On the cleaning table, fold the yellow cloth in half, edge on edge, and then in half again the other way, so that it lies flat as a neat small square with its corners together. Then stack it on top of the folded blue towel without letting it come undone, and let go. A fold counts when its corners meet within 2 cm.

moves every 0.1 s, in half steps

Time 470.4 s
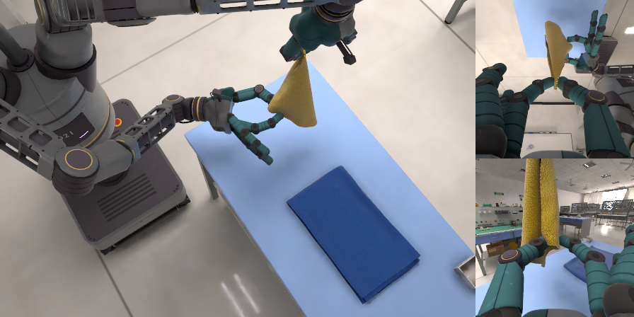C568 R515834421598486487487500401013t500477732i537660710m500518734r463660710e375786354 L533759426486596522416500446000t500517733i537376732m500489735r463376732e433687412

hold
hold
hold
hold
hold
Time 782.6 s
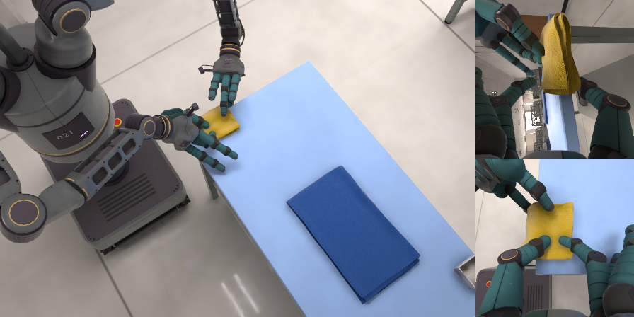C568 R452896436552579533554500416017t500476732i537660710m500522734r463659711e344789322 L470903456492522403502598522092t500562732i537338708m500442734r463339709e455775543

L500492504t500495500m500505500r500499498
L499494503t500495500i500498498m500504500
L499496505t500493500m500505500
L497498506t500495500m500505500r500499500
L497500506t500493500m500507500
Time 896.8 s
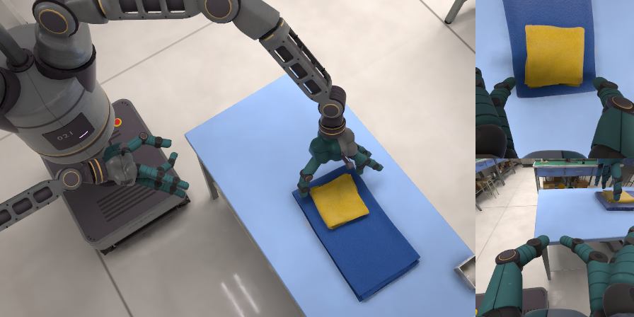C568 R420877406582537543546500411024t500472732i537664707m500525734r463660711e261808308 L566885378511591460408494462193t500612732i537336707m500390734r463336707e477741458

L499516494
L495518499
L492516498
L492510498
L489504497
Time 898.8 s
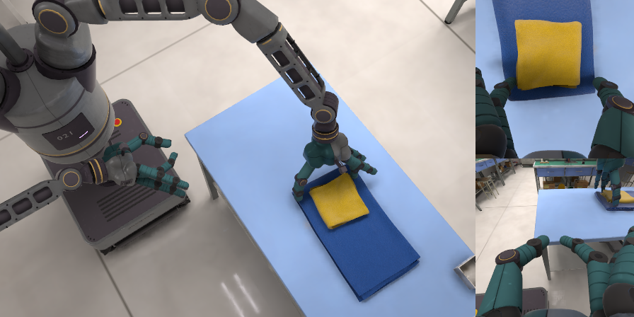C568 R420877406582537543546500411024t500472732i537664707m500525734r463660711e261808308 L563891377512591460408495462192t500612732i537336707m500391734r463336707e478741457

L514482508
L513474511
L509468516
L504466519
L498464524
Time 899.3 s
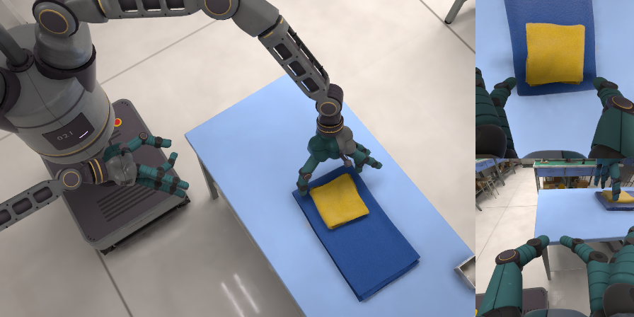C568 R420877406582537543546500411024t500472732i537664707m500525734r463660711e261808309 L566884380512591460408496462192t500612732i537336707m500391734r463336707e477739459

L492466530
L485474534
L481482536
L481488536
L484492532
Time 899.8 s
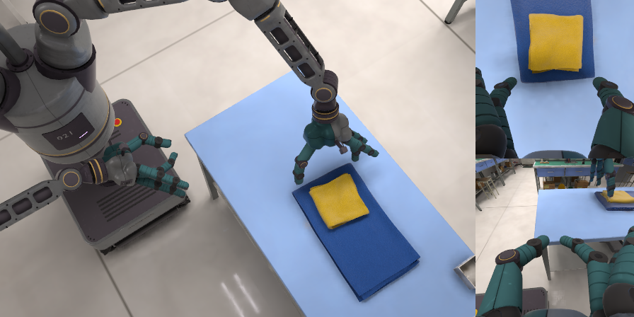C568 R420877406582537543546500411024t500472732i537664707m500525734r463660711e261808309 L562880389513591460408496462192t500612732i537336707m500391734r463336707e476730466

L489494518
hold
hold
hold
L490490510495496496500
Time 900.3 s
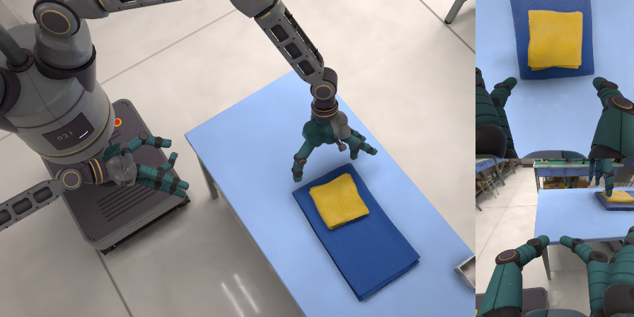C568 R420877406582537543546500411024t500472732i537664707m500525734r463660711e261808308 L561880391512591460408496462192t500612732i537336707m500391734r463336707e476730468

L480484518491492492500
L469476531483488487500
L462472533478484485500
L462474538476484486500
L465476531477484488500
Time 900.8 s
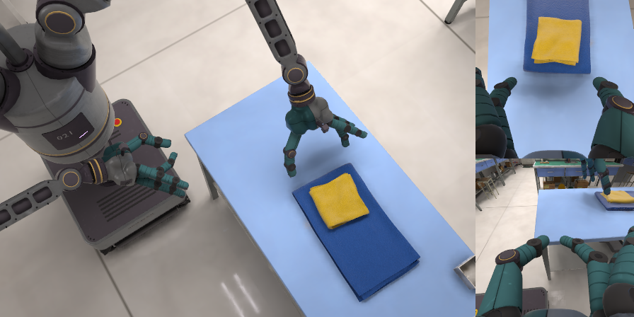C568 R420877406582537543546500411024t500472732i537664707m500525734r463660711e261808308 L554875399531581450414502450192t500612732i537336707m500391734r463336707e472722490

L468478530478486490500
L467478528478488490500
L468478530477488488500
L468476532476486486500e467576632
L466474533475484484500e457586635
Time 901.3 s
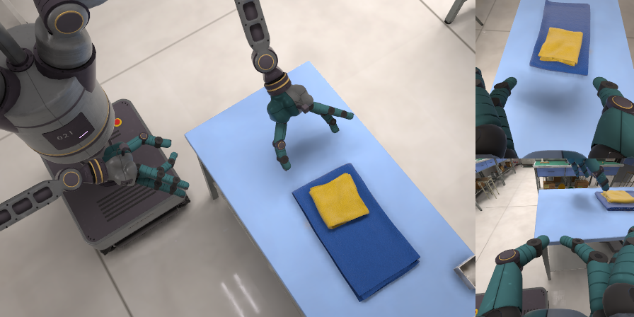C568 R420877406582537543546500411024t500472732i537664707m500525734r463660711e261808308 L546869407548568444422503437192t500612732i537336707m500391734r463336707e465729520

L467476528475486484500e457596622
L474482524479490487500
L486486512484494493500
L495492503
L496496498
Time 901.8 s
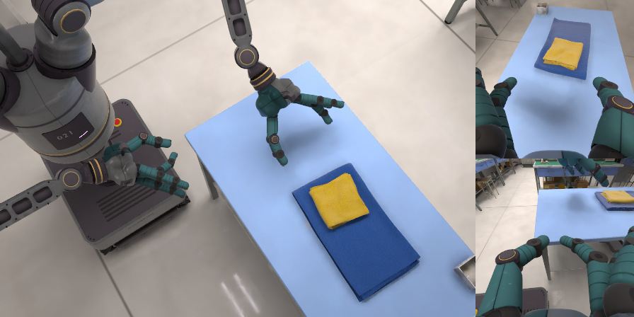C568 R420877406582537543546500411024t500472732i537664707m500525734r463660711e261808308 L542866411557558441427501431192t500612732i537336707m500391734r463336707e457742538

L498498501497502499500
hold
hold
hold
hold
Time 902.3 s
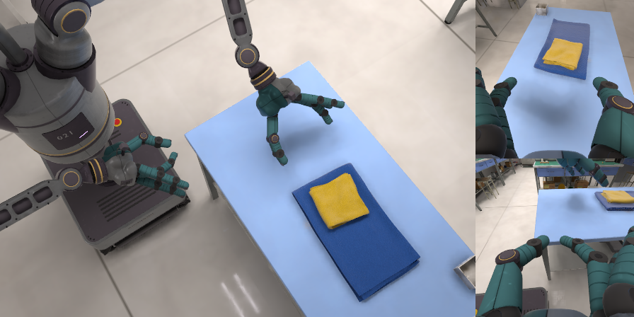C568 R420877406582537543546500411024t500472732i537664707m500525734r463660711e261808308 L542866411556557440427501432192t500612732i537336707m500391734r463336707e457744540

hold
hold
hold
hold
hold
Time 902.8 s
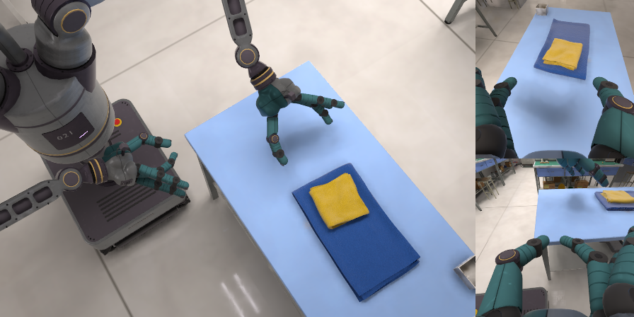C568 R420877406582537543546500411024t500472732i537664707m500525734r463660711e261808308 L542866411556557440427501432192t500612732i537336707m500391734r463336707e457744540

done
